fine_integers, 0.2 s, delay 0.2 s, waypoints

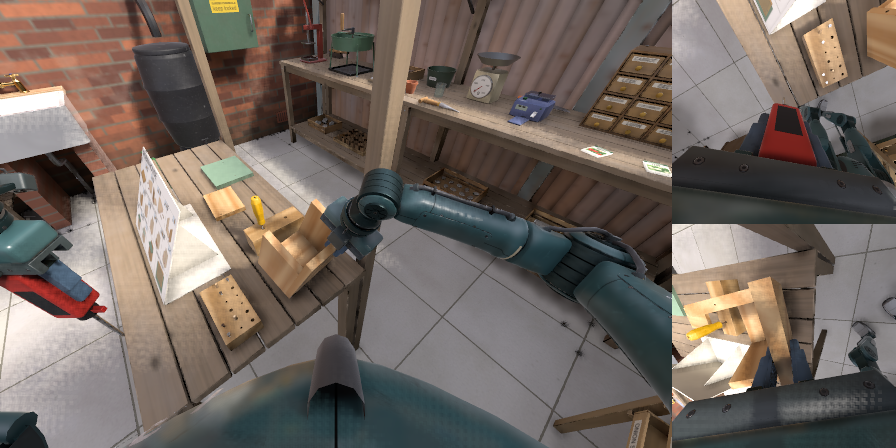R 461 4 226, 28 33 -90, -59 -68 -44, 18. L 296 397 320, -1 -1 -100, 1 -100 1, 42. Base. Head 0 44. Camera 113 0 634, 72 0 -70, 0 -100 0
46131,355,22622,-25393,9444,-2113,1777,29638,39712,32029,31322,100,-170,4179,0,0,0,3,7684

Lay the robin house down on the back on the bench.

41867,-4658,17629,-22132,8176,-3453,0,29557,39706,32157,31377,-106,-123,3185,19,-16,3,-4,7684
